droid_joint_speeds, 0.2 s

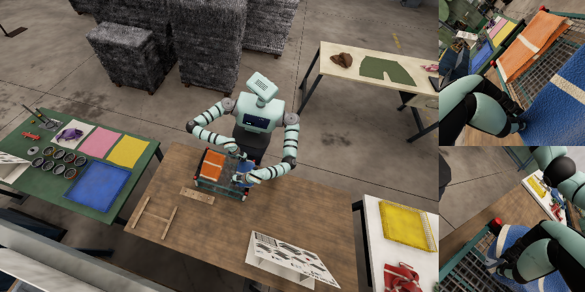R joints 81 55 -61 121 115 -69 10, 382 -28 1018, 0 0 -100, 1 100 0, 2, tips 13 27 105, 17 41 105, 3 43 104. L joints 80 25 -43 69 115 -94 -7, 554 -25 1018, 0 0 -100, -6 100 0, 0, tips 12 -27 105, 18 -40 105, 2 -39 106. Torso joints 248. Base. Camera 992 -31 2125, -51 -14 -85, -29 96 2

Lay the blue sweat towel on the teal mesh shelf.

[-0.15, 0.19, 0.05, 0.08, 0.05, 0.02, -0.18, 1.00, 0.000, 0.000, 0.000, 0.000, 0.000, 0.000, 0.000, 0.000, 0.000, 0.04, -0.17, -0.05, -0.14, -0.12, 0.10, 0.01, 1.00, 0.000, 0.000, 0.000, 0.000, 0.000, 0.000, 0.000, 0.000, 0.000, 0.000, 0.000, 0.000, 0.00]
